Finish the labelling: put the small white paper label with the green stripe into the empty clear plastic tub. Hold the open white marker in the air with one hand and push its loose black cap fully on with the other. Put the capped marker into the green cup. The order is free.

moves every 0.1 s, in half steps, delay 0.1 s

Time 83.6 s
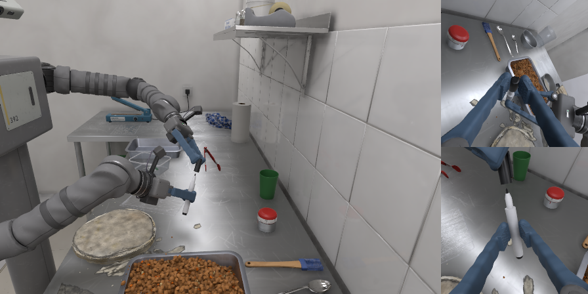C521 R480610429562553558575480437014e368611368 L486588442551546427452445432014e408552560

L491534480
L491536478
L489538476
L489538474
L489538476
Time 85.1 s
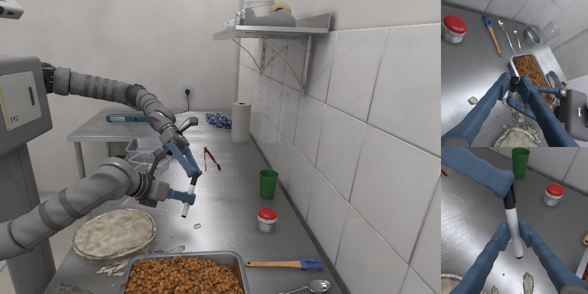C521 R480611429562553558575481437014e367611368 L484596437552546428452446431014e408558556

hold
hold
L502494504
hold
hold
R500504498500500500530
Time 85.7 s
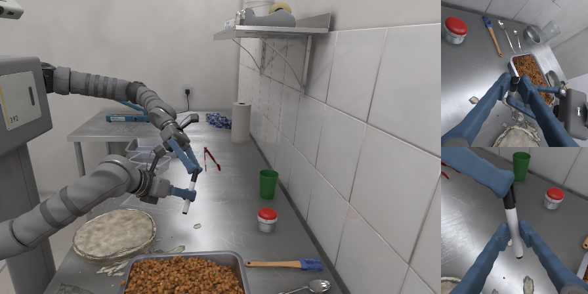C521 R480609430562553558575480437014e368611369 L484594438551547428452447431014e408556557

hold
hold
hold
hold
hold
R490492490
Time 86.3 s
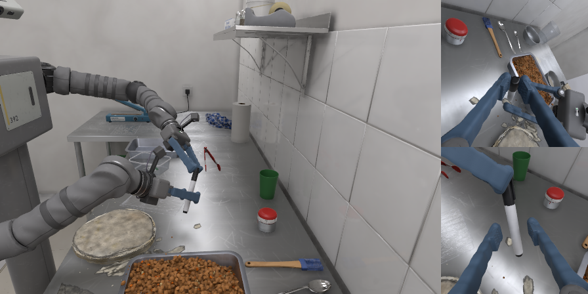C521 R480610429562553558575480437044e368611369 L484593438551547428452447431014e408556557

R469476471
R454462456500500500515 L512496512504500496500
R448456452 L535488535512496488500
R458464462 L562480560519494479500
R475480479 L583474579525492473500
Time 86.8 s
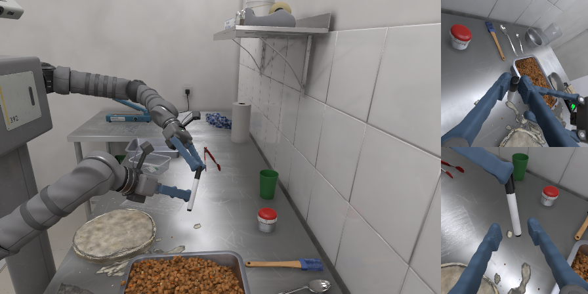C521 R473604422562553558575480437053e363610363 L487592441554547430450451428014e408554557

L594470590529490469500
L600466596531490467500
L600466598533490467500
L600464596533490465500
L598466596531490467500
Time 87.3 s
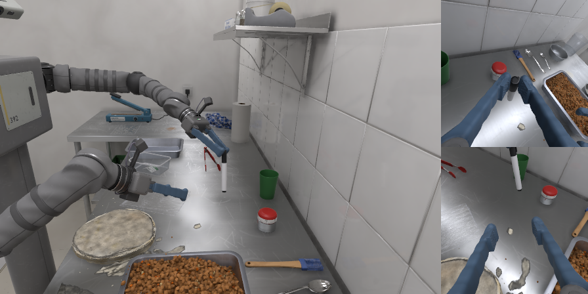C521 R471602421562553558575480437059e361609360 L507586461569547444447480418014e409546560

L598466596531490467500
L598474596527490469500
L600484596523492473500
L592500588517494481500
L579512575
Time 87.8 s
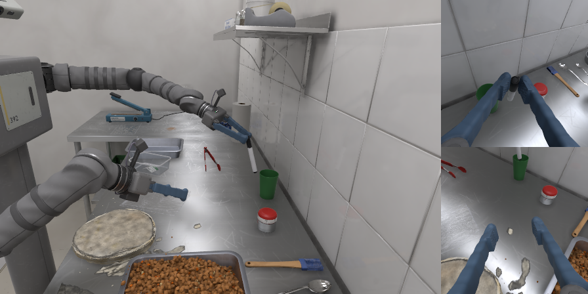C521 R471602421562553558575480437059e361609360 L528580481581540457451509413014e409542559

L556512554
L533506531502498498500
hold
hold
hold
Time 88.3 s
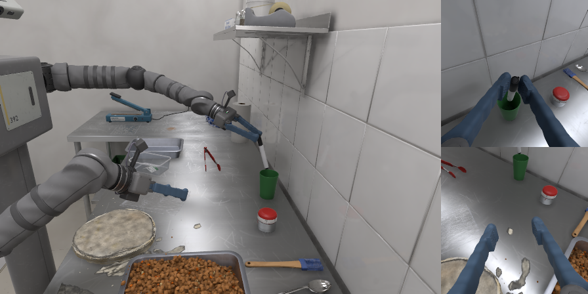C521 R471602421562553558575480437059e361609360 L538582490583538460452513413014e411540554

hold
L506534498
L512572496e507534468
L518612493e512544441
L520624493e515544417
L516614495
